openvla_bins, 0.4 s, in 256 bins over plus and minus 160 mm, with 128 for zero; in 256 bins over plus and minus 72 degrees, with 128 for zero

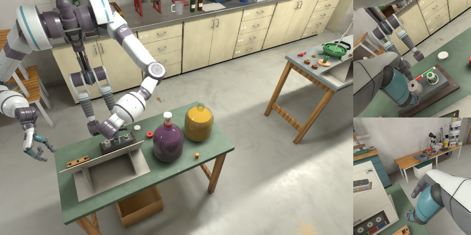R -710 204 1190, 62 66 42, -30 70 -65, 24, tips 21 27 153, 22 89 155, 8 54 93. L -382 129 1357, 0 68 73, 40 68 -62, 26, tips 23 -25 153, 22 -90 155, 9 -54 88. Base. Camera 1185, 1 -68 -74

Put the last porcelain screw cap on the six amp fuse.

128 128 128 128 128 128 52 128 128 128 128 128 128 128 128 128 128 121 120 128 122 122 62 127 130 128 128 126 128 127 128 130 128 128 128
